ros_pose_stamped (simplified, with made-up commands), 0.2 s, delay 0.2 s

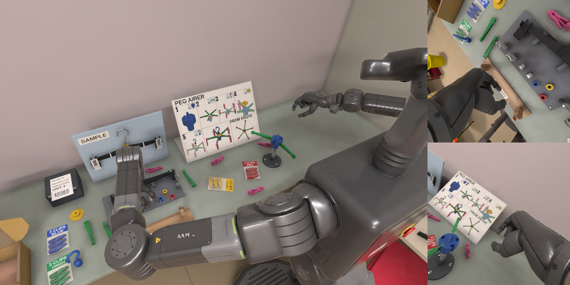R 484 -283 1043, 37 27 -89, 86 25 44, 11, tips 15 29 124, 15 66 125, 6 44 74, -10 40 66, -22 39 60. L 416 422 918, -17 -56 -81, 5 -83 56, 12, tips 15 -28 124, 15 -66 125, 7 -43 74, -10 -40 66, -21 -39 60. Base. Camera -151 476 1709, 64 -35 -68, -46 -89 1
right_pose: {position: {x: 0.4839, y: -0.2830, z: 1.0433}, orientation: {x: 0.569, y: 0.787, z: 0.227, w: 0.073}}
right_gripper: {position: 0.0107}
right_thumb: {thumb_x: 0.0151, thumb_y: 0.0288, thumb_z: 0.1240}
right_index: {index_x: 0.0153, index_y: 0.0655, index_z: 0.1253}
right_middle: {middle_x: 0.0064, middle_y: 0.0436, middle_z: 0.0741}
right_ring: {ring_x: -0.0098, ring_y: 0.0404, ring_z: 0.0661}
right_little: {little_x: -0.0215, little_y: 0.0389, little_z: 0.0597}
left_pose: {position: {x: 0.4156, y: 0.4224, z: 0.9185}, orientation: {x: 0.952, y: 0.000, z: -0.090, w: 0.292}}
left_gripper: {position: 0.0119}
left_thumb: {thumb_x: 0.0145, thumb_y: -0.0279, thumb_z: 0.1244}
left_index: {index_x: 0.0152, index_y: -0.0665, index_z: 0.1253}
left_middle: {middle_x: 0.0066, middle_y: -0.0432, middle_z: 0.0741}
left_ring: {ring_x: -0.0100, ring_y: -0.0402, ring_z: 0.0660}
left_little: {little_x: -0.0211, little_y: -0.0395, little_z: 0.0599}
base: {forward: 0.0000, left: 0.0000, turn_left: 0.000}

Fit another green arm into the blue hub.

right_pose: {position: {x: 0.4840, y: -0.2829, z: 1.0432}, orientation: {x: 0.569, y: 0.787, z: 0.227, w: 0.072}}
right_thumb: {thumb_x: 0.0150, thumb_y: 0.0288, thumb_z: 0.1240}
right_index: {index_x: 0.0151, index_y: 0.0655, index_z: 0.1257}
right_middle: {middle_x: 0.0063, middle_y: 0.0433, middle_z: 0.0740}
right_ring: {ring_x: -0.0099, ring_y: 0.0405, ring_z: 0.0658}
right_little: {little_x: -0.0213, little_y: 0.0394, little_z: 0.0591}
left_pose: {position: {x: 0.4237, y: 0.5273, z: 0.9001}, orientation: {x: 0.976, y: 0.007, z: -0.060, w: 0.207}}
left_gripper: {position: 0.0118}
left_thumb: {thumb_x: 0.0142, thumb_y: -0.0277, thumb_z: 0.1244}
left_index: {index_x: 0.0152, index_y: -0.0666, index_z: 0.1253}
left_middle: {middle_x: 0.0066, middle_y: -0.0431, middle_z: 0.0741}
left_ring: {ring_x: -0.0101, ring_y: -0.0409, ring_z: 0.0651}
left_little: {little_x: -0.0217, little_y: -0.0393, little_z: 0.0592}
base: {forward: 0.0000, left: 0.0003, turn_left: 0.000}
